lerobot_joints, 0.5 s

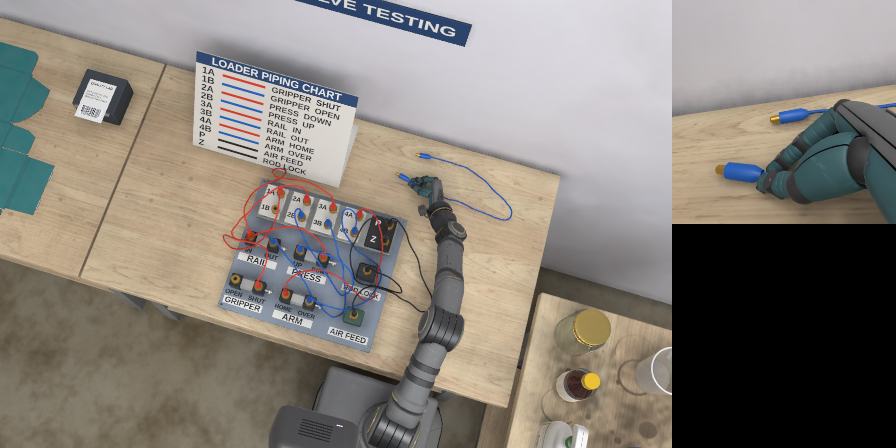R joints 9 58 13 71 97 25 -57, 709 119 2, 23 80 -55, 96 -27 0, 0, tips 14 32 106, 14 45 106, 5 37 62. Torso joints 494. Base. Camera -41 137 1957, 28 7 -96, 30 -95 2
{"j1.pos": 9.3, "j2.pos": 58.2, "j3.pos": 13.0, "j4.pos": 71.0, "j5.pos": 97.1, "j6.pos": 24.6, "j7.pos": -56.6, "grip.pos": 0, "thumb_x.pos": 14.3, "thumb_y.pos": 31.6, "thumb_z.pos": 105.5, "index_x.pos": 13.6, "index_y.pos": 45.2, "index_z.pos": 106.0, "middle_x.pos": 5.2, "middle_y.pos": 36.6, "middle_z.pos": 62.4, "t1.pos": 494.4, "forward.pos": 0.0, "left.pos": 0.0, "turn_left.pos": 0.0}

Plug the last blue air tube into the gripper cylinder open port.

{"j1.pos": 9.2, "j2.pos": 58.4, "j3.pos": 13.0, "j4.pos": 70.9, "j5.pos": 97.0, "j6.pos": 24.5, "j7.pos": -56.7, "grip.pos": 0, "thumb_x.pos": 13.4, "thumb_y.pos": 41.6, "thumb_z.pos": 102.3, "index_x.pos": 15.6, "index_y.pos": 35.8, "index_z.pos": 102.6, "middle_x.pos": 5.2, "middle_y.pos": 36.6, "middle_z.pos": 59.9, "t1.pos": 494.2, "forward.pos": 0.0, "left.pos": -0.1, "turn_left.pos": 0.0}
